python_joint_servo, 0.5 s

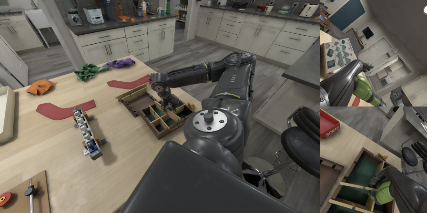R joints 66 93 -85 119 69 -91 150, 288 -483 67, 14 21 -97, -50 -83 -25, 5, tips 14 34 123, 24 51 125, 7 56 124, -10 43 56, -22 42 51. L joints 62 26 -22 133 14 -91 127, 506 138 530, 73 -67 8, -68 -74 2, 96, tips 15 12 123, 21 -106 124, 4 -106 125, -13 -107 122, -28 -104 102. Torso joints 461. Base. Head -57 46. Camera 65 -70 586, 37 -58 -72, -84 -54 0
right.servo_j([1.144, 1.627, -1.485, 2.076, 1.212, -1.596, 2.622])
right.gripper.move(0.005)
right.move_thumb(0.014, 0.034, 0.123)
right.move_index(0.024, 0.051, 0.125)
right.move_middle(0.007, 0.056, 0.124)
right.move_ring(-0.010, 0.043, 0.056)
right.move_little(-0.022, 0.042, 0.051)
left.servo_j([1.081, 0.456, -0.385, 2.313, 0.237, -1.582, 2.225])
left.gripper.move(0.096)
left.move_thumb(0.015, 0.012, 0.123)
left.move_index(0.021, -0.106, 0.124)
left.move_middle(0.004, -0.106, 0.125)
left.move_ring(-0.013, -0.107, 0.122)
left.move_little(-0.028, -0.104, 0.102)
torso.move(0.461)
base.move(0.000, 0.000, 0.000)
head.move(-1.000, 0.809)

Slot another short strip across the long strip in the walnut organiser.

right.servo_j([1.144, 1.627, -1.485, 2.077, 1.213, -1.595, 2.625])
right.gripper.move(0.015)
right.move_thumb(0.014, 0.030, 0.124)
right.move_index(0.024, 0.060, 0.125)
right.move_middle(0.007, 0.061, 0.124)
right.move_ring(-0.010, 0.043, 0.058)
right.move_little(-0.022, 0.042, 0.052)
left.servo_j([1.082, 0.455, -0.386, 2.314, 0.236, -1.583, 2.225])
